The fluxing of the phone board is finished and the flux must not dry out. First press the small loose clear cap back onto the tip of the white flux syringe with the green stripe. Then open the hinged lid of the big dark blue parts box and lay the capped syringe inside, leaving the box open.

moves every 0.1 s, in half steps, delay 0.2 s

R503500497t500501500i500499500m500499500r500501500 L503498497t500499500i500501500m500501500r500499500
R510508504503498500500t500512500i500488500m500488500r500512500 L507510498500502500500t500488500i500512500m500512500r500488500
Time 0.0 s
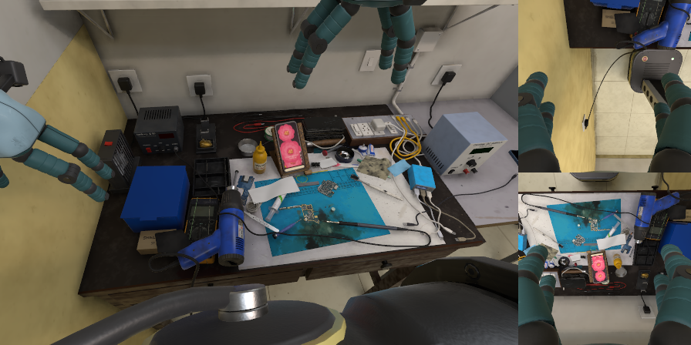C550 R530542331500600500401500487112t519434631i519566631m481566631r481434631e604508323 L434568301500600500599500513112t519566631i519434631m481434631r481566631e445491228

R522520512506494503500e529494504 L513526501500504500500
R536540522512490505500t500511500i500489500m500489500r500511500e551498509 L520552505500508500500t500489500i500511500m500511500r500489500
R550560532516486506500t500510499i500490499m500490499r500510499 L529572507500512500500t500489500i500511500m500511500r500489500
R556582537519484506500t500511500i500490500m500490500r500510500 L537592510501516501500t500489500i500511500m500511500r500489500
R554598536519484506500t500511500i500489500m500489500r500511500 L542606511501518501500t500489500i500511500m500511500r500489500
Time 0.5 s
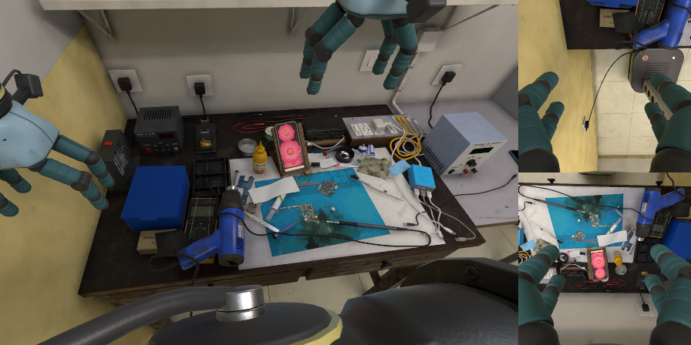C550 R533547334499600505401500483091t519447631i519554632m481554632r481446632e608508324 L436574301500600500599500510092t519553631i519446631m481446631r481554631e444493229

R547612532519486506500t500512500i500489500m500489500r500511500 L542614511501520501500t500489500i500511500m500511500r500489500
R539620525517488505500t500512500i500489500m500489500r500511500 L543618512501520499500t500489500i500511500m500511500r500489500
R533624520516488504500t500512500i500489500m500489500r500511500 L545616513501520499500t500489500i500511500m500511500r500489500
R532626518513488504500t500512500i500489500m500489500r500511500 L546612515503520500500t500488500i500511500m500511500r500489500
R532628518513490504500t500512500i500488500m500488500r500512500 L555602520501520501500t500488500i500512500m500512500r500488500
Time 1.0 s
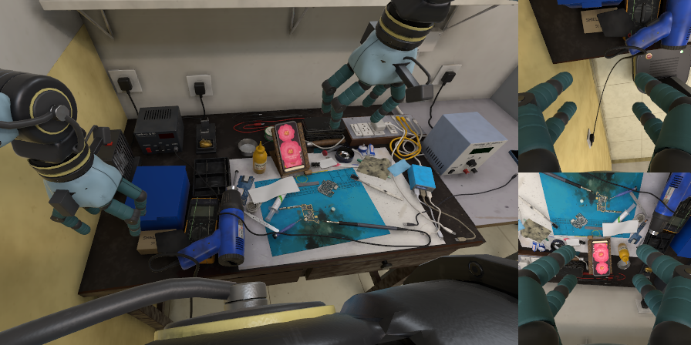C550 R543569342493598518404498472058t519465631i519539631m481539631r481461631e623517327 L444598304500600499600500497059t519536631i519461632m481461632r481539632e437503237

R533628517513490504500t500512500i500488500m500488500r500512500 L565588527501518501500t500494500i500512500m500512500r500488500
R533628517514490505500t500506500i500487500m500487500r500513500 L577568537501516501500t500494500i500506500m500506500r500494500
R532628518514488505500t500505500i500494500m500494500r500506500 L589548548501516501500i500506499m500506499r500494499
R532628518513488506500i500494500m500494500r500506500 L599532558501516501500t500495498i500506498m500506498r500494498
R533628520512490505500t500505499i500495498m500495498r500505498e519554488 L608524566501518501500t500491497i500513496m500513496r500487496
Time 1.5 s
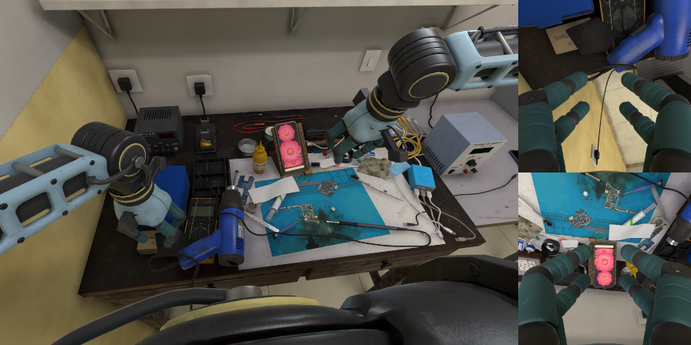C550 R549597346489596526407499465026t519480631i519522632m481522632r481478632e631530326 L457617310501600499599499483032t519523632i519475632m481475632r481525632e434535240

R533628520513490504500t500509497i500488496m500488496r500512496e515554487 L611520568501518501500t500500499i500501500m500501500r500499500
R532628518514490505500t500501500i500498500m500498500r500502500e508556485 L612518567501518501500t500502501
R528624517513490504500t500498501e504558484 L611516566501516501500
R523620513510492504500e496558483 L611516566503516500500t500502501
R519608509509494502500e491554483 L611516566503516500500
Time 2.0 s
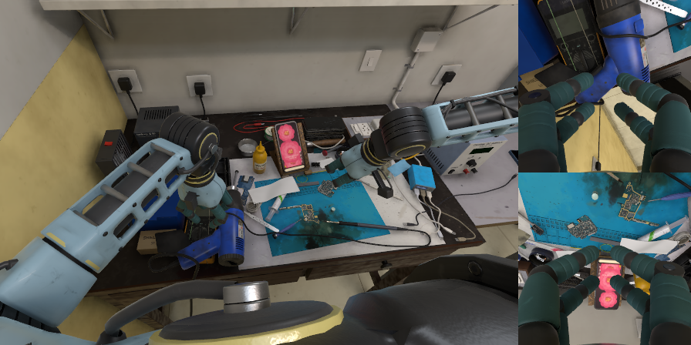C550 R555624351483593534410499457012t519486630i519514630m481514630r481486630e635543324 L479623324500600499596500471024t519520630i519480630m481480630r481520630e445564253

R513594506t500499500e484548485 L609518564503518500500
R509572502e484538488 L608520563503518500500
R504552501e484528491 L603522562503516500500
R503530500 L592530554503514500500
R500514500501500501500 L574540543503510500500
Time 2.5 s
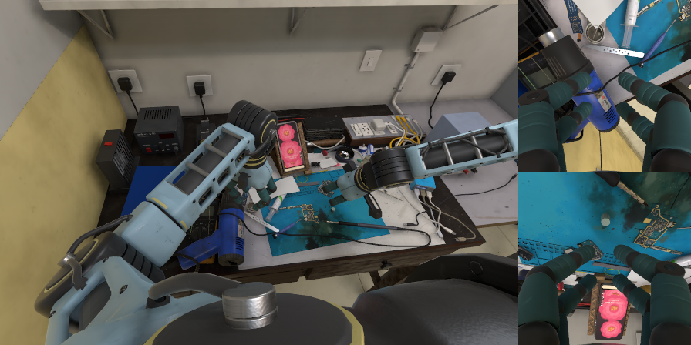C550 R558645353481591537411500454018t519483631i519517631m481517631r481483631e633554320 L502627338500600499591500459027t519521631i519478631m481478631r481521631e461575271

L552550529501508499500
L532556515
R500498497 L516552506
L504542501
L499528499503500500500
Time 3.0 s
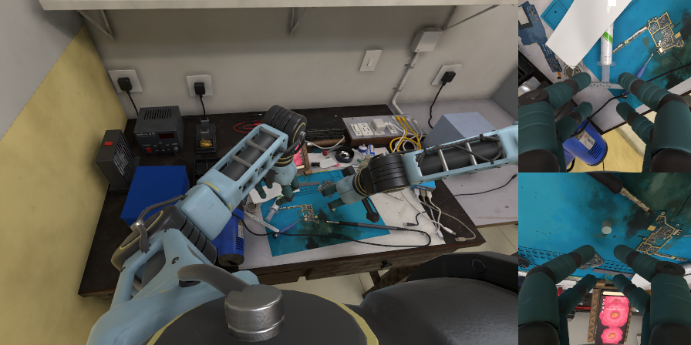C550 R558648353480591537411500454018t519483631i519517631m481517631r481483631e631556320 L515637346500600499588500453027t519521631i519478631m481478631r481521631e475577281

hold
L500504497
hold
hold
hold
hold
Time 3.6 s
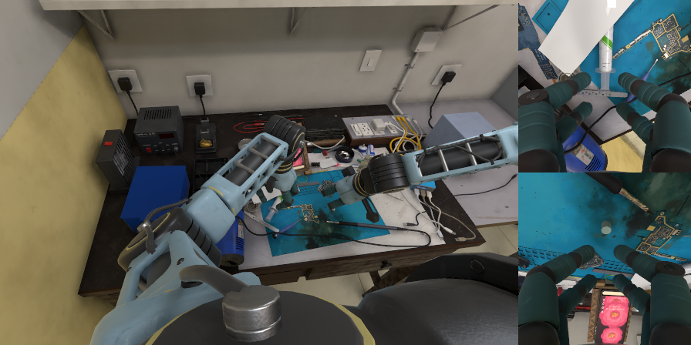C550 R558648353480591537411500454018t519483631i519517631m481517631r481483631e632556319 L515642347500600500588500453027t519521631i519478631m481478631r481521631e476578281

hold
R500496497 L501498496
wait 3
R501500499 L500500497
R501506496 L500510497
R501512496 L498524496
R501518493 L500538494
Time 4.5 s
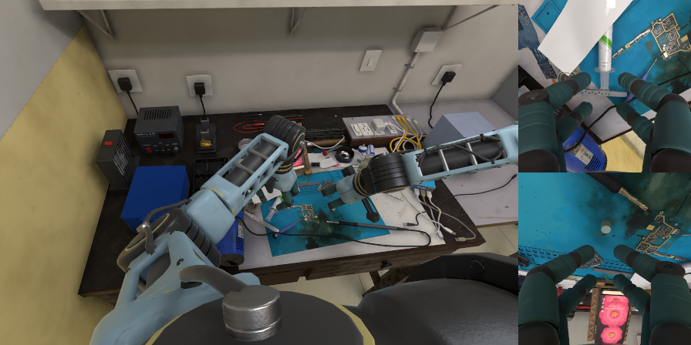C550 R558648353480591537411500454018t519483631i519517631m481517631r481483631e632556320 L515642346500600500588500453027t519521631i519478631m481478631r481521631e476578281

R501522493 L500546494
R501524493 L500550494
R500522494 L501550496
R500516497 L500544497500500500500
R500510497 L500534497
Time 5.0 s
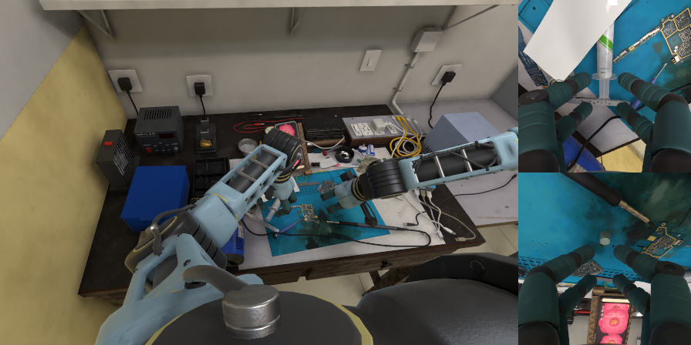C550 R558652352480591537411500454018t519483631i519517631m481517631r481483631e631558319 L515651346500600500588500453027t519521631i519478631m481478631r481521631e478579281

L500524497
L500514497
R501500499
L501502499
hold
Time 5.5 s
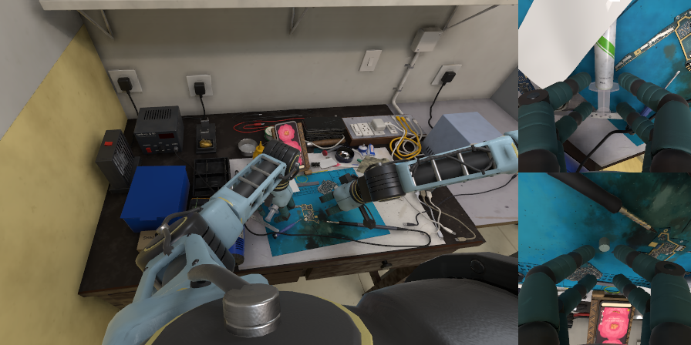C550 R558654352480591537411500454018t519483631i519517631m481517631r481483631e630559318 L515657345500600500588500453027t519521631i519478631m481478631r481521631e480580281

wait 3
R500500497
R500504497
R500506497
R501506499
R501504499
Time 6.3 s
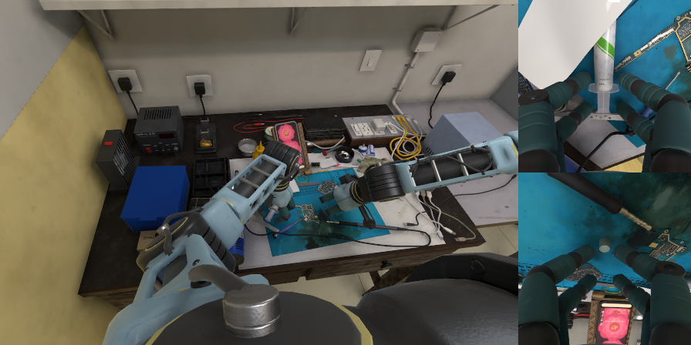C550 R558655352480591537411500454018t519483631i519517631m481517631r481483631e630560318 L515657346500600500588500453027t519521631i519478631m481478631r481521631e481580281

R501504499
R500504497
hold
R500502497
R501504499i500501500
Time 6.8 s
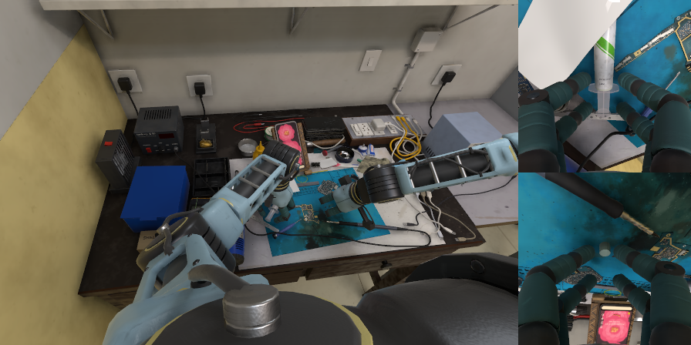C550 R558656352480591537411500454018t519483631i519517631m481517631r481483631e629560318 L515657346500600500588500453027t519521631i519478631m481478631r481521631e481580281

hold
R501498499
hold
Ri500501500
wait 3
Rt500505500i500495500m500495500r500505500
hold
Rt500505500m500494500r500506500
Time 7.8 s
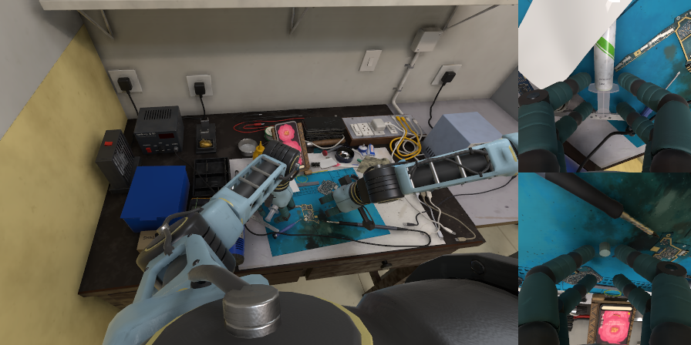C550 R558656352480591537411500454019t519483631i519518631m481517631r481483631e629560318 L515657345500600500588500453027t519521631i519478631m481478631r481521631e481580281

Rt500505500i500495500m500494500r500506500
R500500497t500505500i500495500m500495500r500505500
Rt500501500i500498500m500494500r500506500
Ri500500499m500494500r500506500
Rt500505498i500494498m500496498r500504498
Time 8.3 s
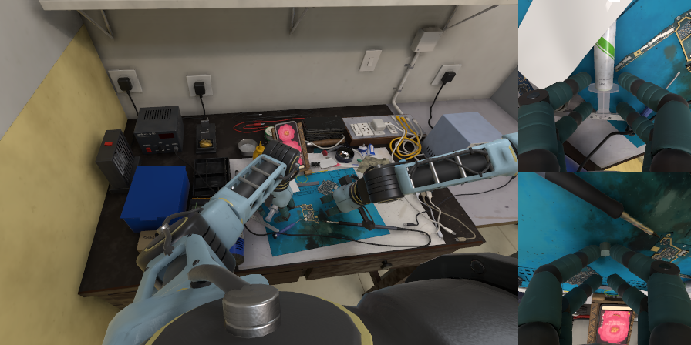C550 R558656352480591537411500454008t519489632i519513631m481510631r481490631e629560318 L515657346500600500588500453027t519521631i519478631m481478631r481521631e481580281

Rt500507497i500490496m500493496r500507496
hold
Rt500507497
Rt500506498i500492497m500495497r500505497
Rt500504499i500494498m500497499r500503499
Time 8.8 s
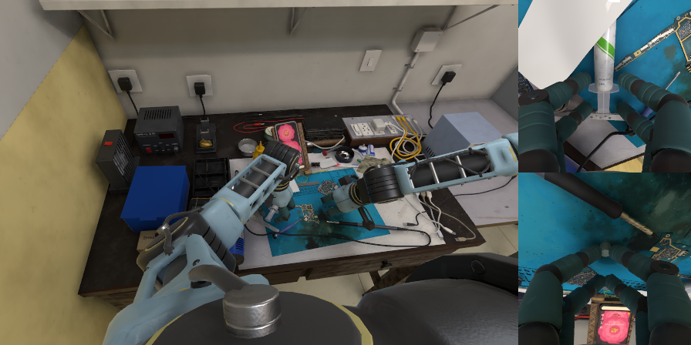C550 R558656352480591537411500454006t518490631i519512631m481506631r481494631e629560318 L515657346500600500588500453027t519521631i519478631m481478631r481521631e481580281

hold
hold
Lt500495500i500504500m500504500r500496500
hold
Lt500495500i500505500m500505500r500495500
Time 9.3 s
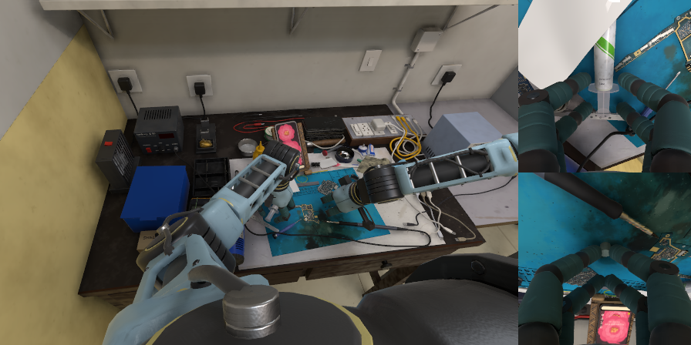C550 R558656352480591537411500454006t518490631i519512631m481507631r481493631e629560318 L515657345500600500588500453026t519521631i519478631m481478631r481521631e481580281

Lt500495500i500505500m500504500r500495500
Lt500495500i500504500m500504500r500496500
Lt500499500i500499500m500504500r500496500
Lt500496498i500507498m500506498r500494498
Lt500486493i500523489m500520490r500480490
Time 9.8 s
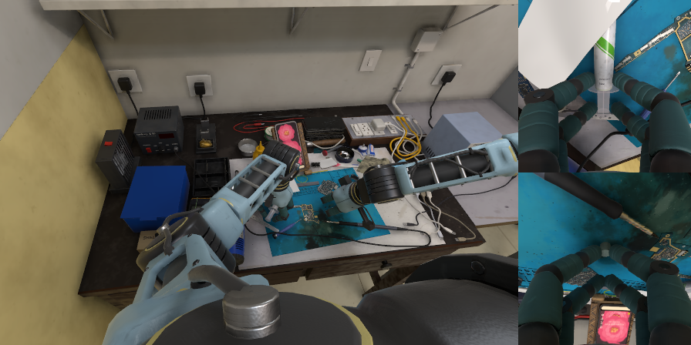C550 R558656352480591537411500454006t518490631i519512631m481507631r481493631e629560318 L515657346500600500588500453015t519515631i519483631m481484631r481515631e481580281

Lt500477488i500535479m500531481r500469481
Li500534480m500528483r500472483
R501496499 Lm500520488r500483490
R501492499 Lt500480490i500532482m500519489r500485492
R501480499 L501496499499500501500t500481490i500531483m500517490r500487493
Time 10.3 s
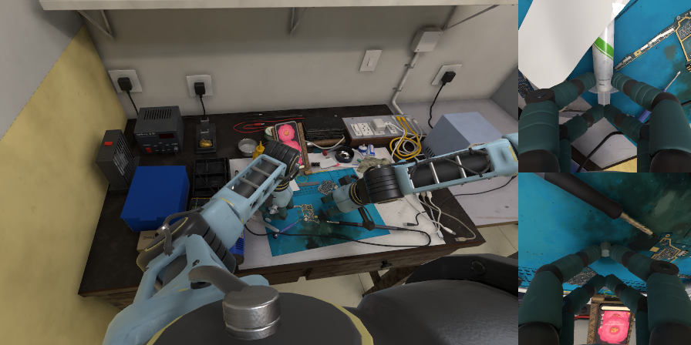C550 R558656352480591537411500454006t518490631i519512631m481507631r481493631e629560318 L515657345500600500588500453012t519513630i519485630m481495627r481504626e481580281

R499464499 L501494499494500503500i500530483r500488493
R499448499 L503490497490500505500t500481491i500529484m500516491r500488494
R499432499499500501500 L504488493489500506500i500530483r500489494
R499424501495500506500 L506484484489500506500
R493418505489500509500 L509482476489500506500
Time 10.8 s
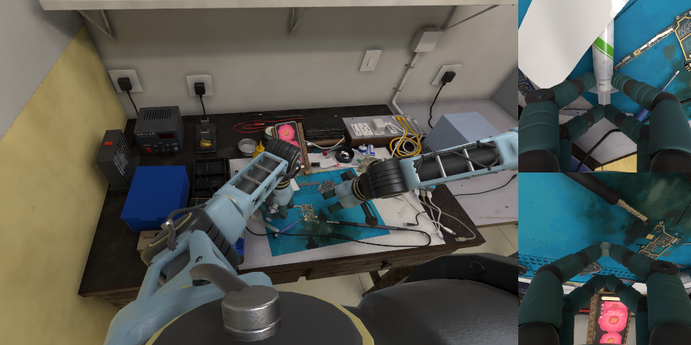C550 R558649352480591537411500454006t518490631i519512631m481507631r481493631e631558319 L515656345498600496588500453012t519513630i519485630m481495627r481504627e482579282

R492422509484500515500t500505498i500492497m500495498r500505498 L511474470t500482491r500489495
R488426513476500521500t500506498i500491497m500494497r500506497 L513464468
R485432516470500527500i500490497 L510450471501502499500
R481434518469500531500i500490496m500493497r500507497e524466503 L510438477507504495500i500529484r500489495
R481436521468500533500 L509434481512506490500
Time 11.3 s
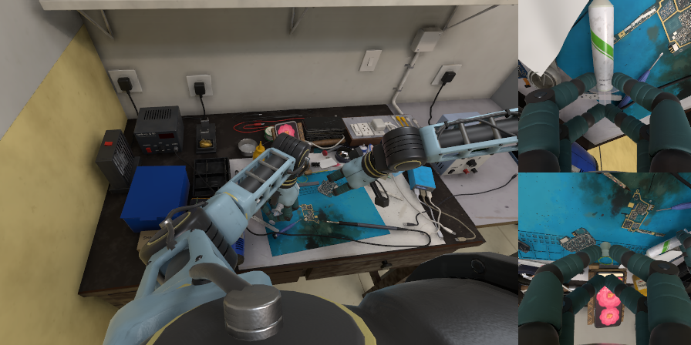C550 R556634353472592527412487455006t518490631i519512631m481506631r481494631e638549321 L517651340495599491588500453012t519513630i519485630m481495627r481505628e481579282

R481436521466500534500 L509436484518510486500
R481438521466500534500 L508442485525512482500m500515491r500490495
R481438521466502534500 L509448487527514479500e451500453
R481438521466502534500 L509452487530516476500
R483438519466500534500 L511454485533516476500
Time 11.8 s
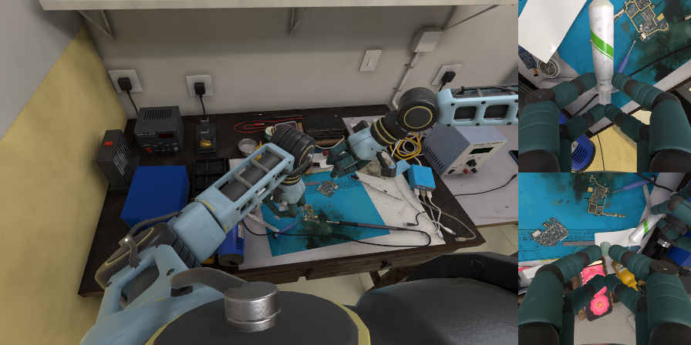C550 R552620357451587505418456462006t518490631i519512631m481506630r481494630e642545321 L520638337503600504585499447012t519513630i519485630m481495627r481505628e471579276

R481440518466500534500 L512456487533516476500
R479444514468500533500 L512456487533516476500
R478456507472500528500 L512460487530516476500r500491496
R476470497477500525500 L509462487527514479500
R475488488484500518500i499492497m500495498r500505498 L507470490523512483500
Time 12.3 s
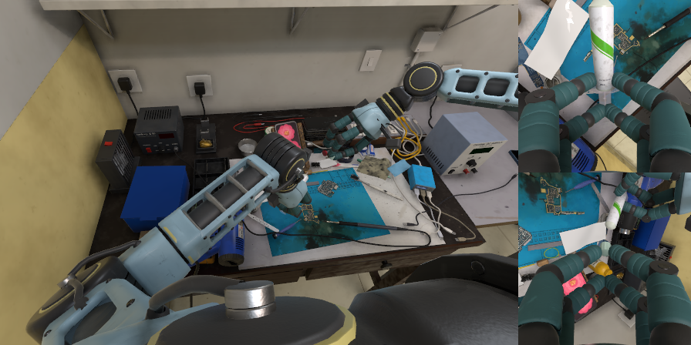C550 R547607361432572486432431477006t518490631i519512631m481506630r481494630e642549320 L522628335522594525578499437012t519513630i519485630m481495627r481505628e461577265

R476504481t500504499i499494498m500497499r500503499 L507476493518508486500
R478512480496500504500e486508501 L505486494511506491500
R482514481t500504498
R488510486t500505498
R495506490 Lr500492497
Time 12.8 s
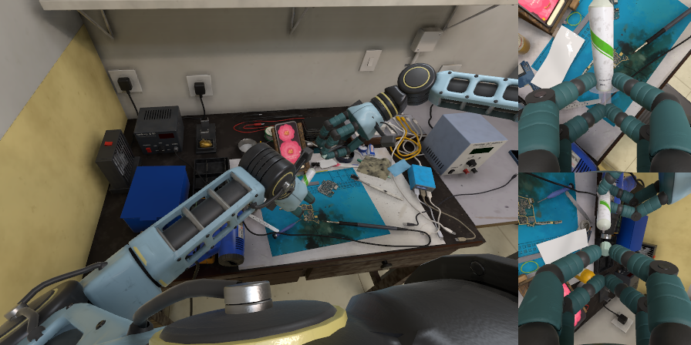C550 R542606358425563479439422484006t518489632i519512631m481507631r481493631e638553319 L524623334534587536573500432012t519513630i519485630m481495627r481505628e454574257

hold
hold
hold
R497504500496496499500
R493508499493492499500
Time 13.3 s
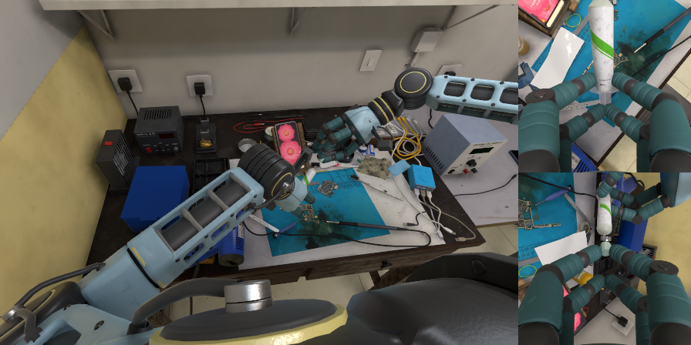C550 R541607357425563479439422484006t518490631i519512632m481507631r481493631e638553319 L524623334534587536573500432012t519513630i519485630m481495627r481505628e454574257

R490510496493492499500 Lm500516490r500493497
R491508492
R494506492500498500500
R495504490
R495504490
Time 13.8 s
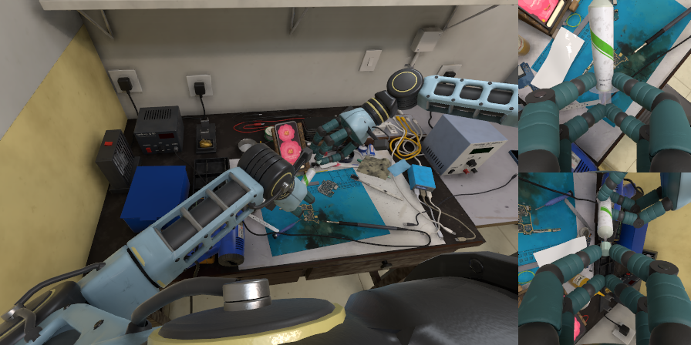C550 R539609357427563473439422484006t518490631i519512632m481507631r481493631e634554320 L524623334534587536573500432012t519513630i519485630m481495627r481505628e454574257

R495504490
R495504490
R495504490
R495506490
R497506492
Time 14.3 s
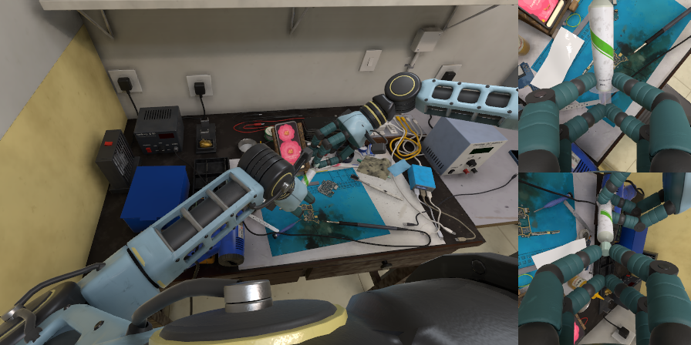C550 R538610355427563474439422484006t518490631i519512632m481507631r481493631e633555320 L524623334534587536573500432012t519513630i519485630m481495627r481505628e454574257

R497504492
R498504493
R498502493
hold
R501498499 Li501529483
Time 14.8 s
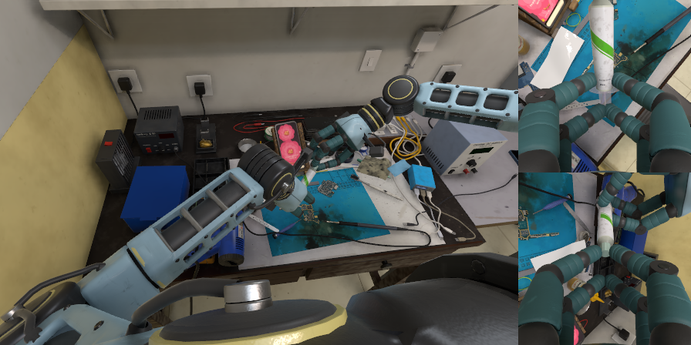C550 R537611354427563474439422484006t518490631i519512632m481507631r481493631e633555319 L524623334534587536573500432012t519514630i519485630m481495627r481505628e454574257

R503496503i499492497m500496498r500504498
R504494504i499491496m500495497r500505497
Rt501505498i499490496m500494497r500506497
Rt500504498i499493497m500497498r500503498 Lt499481491i501529483m501517489r501493497
Ri499493498m500497499r500503499
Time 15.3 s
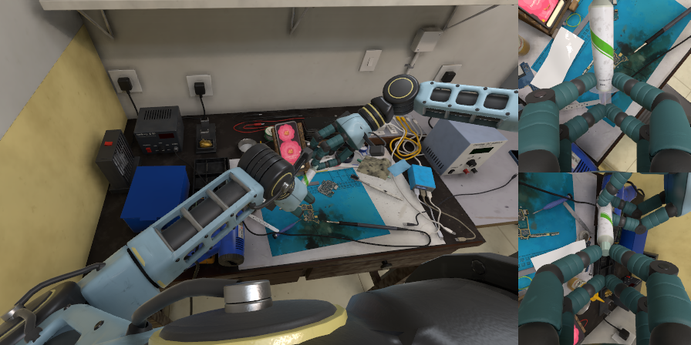C550 R537611354427563473439422484006t518490631i519512631m481506630r481494630e633555319 L524623334534587536573500432012t519514630i519485630m481495627r481505628e454574257

Ri499493498
Rt500504499i499493498 L500498497
Rt500502499i499496498m500498499r500502499
Rt500499500i500500499m500500499r500500499
Rt500498500i500502500m500502500r500498500
Rt500496500i500504500m500504500r500496500
Rt500491500i500508500m500510501r500490501
Rt500493500m500510501r500490501
Ri500503500
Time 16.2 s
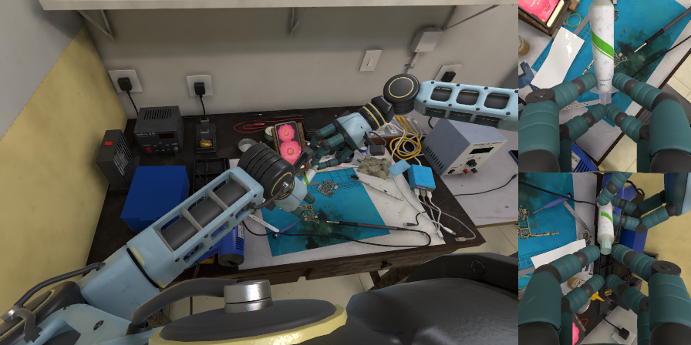C550 R538611355427563474439422484012t518487631i519515632m481509630r481491630e633555319 L524623334534587536573500432012t518514630i519486630m481495627r481505628e454574257

Ri500500499
Rm500502500r500498500
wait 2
Rr500499500
R503496500
R507492504
R509492505 Le512514492
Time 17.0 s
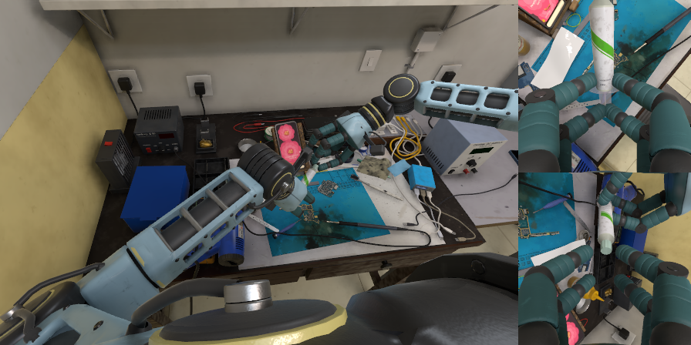C550 R538611355427563474439422484022t518481631i519519631m481519631r481481631e633555319 L524623334534587536573500432012t518514630i519486630m481495627r481505628e454574257

R507494504 L503498500e530534479
Le549552467
Le562558459
R504496498 L498500496e566556457
R517492502 L491498489501498501500e543536461
